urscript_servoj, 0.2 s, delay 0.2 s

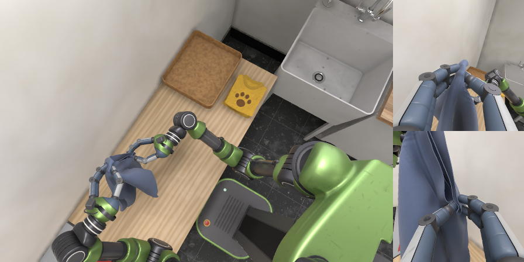R joints 0 11 113 92 -87 30, 595 -10 450, 67 74 8, 74 -67 0, 0, tips 0 -6 146, 12 7 148, -12 6 147. L joints 8 37 113 103 -106 67, 586 62 600, 49 -85 -17, -87 -50 0, 0, tips 0 8 145, 12 -6 147, -12 -6 146. Torso joints 698. Base. Camera 319 -15 1373, 12 -20 -97, -86 -51 0
servoj([0.0055, 0.1855, 1.9638, 1.6032, -1.5118, 0.5181]) # right
rq_move(255) # right
set_thumb([0.000, -0.006, 0.146]) # right
set_index([0.012, 0.007, 0.148]) # right
set_middle([-0.012, 0.006, 0.147]) # right
servoj([0.1471, 0.6428, 1.9769, 1.7928, -1.8493, 1.1702]) # left
rq_move(255) # left
set_thumb([0.000, 0.008, 0.145]) # left
set_index([0.012, -0.006, 0.147]) # left
set_middle([-0.012, -0.006, 0.146]) # left
set_torso([0.698])
set_base([0.000, 0.000, 0.0000])

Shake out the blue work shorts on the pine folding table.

servoj([0.0060, 0.1900, 1.9677, 1.6027, -1.5120, 0.5267]) # right
set_thumb([0.000, 0.027, 0.124]) # right
set_index([0.012, -0.019, 0.133]) # right
set_middle([-0.012, -0.017, 0.133]) # right
servoj([0.1485, 0.6524, 1.9759, 1.7969, -1.8491, 1.1793]) # left
set_thumb([0.000, -0.022, 0.126]) # left
set_index([0.012, 0.018, 0.133]) # left
set_middle([-0.012, 0.017, 0.133]) # left
set_torso([0.705])
set_base([0.000, 0.000, 0.0003])
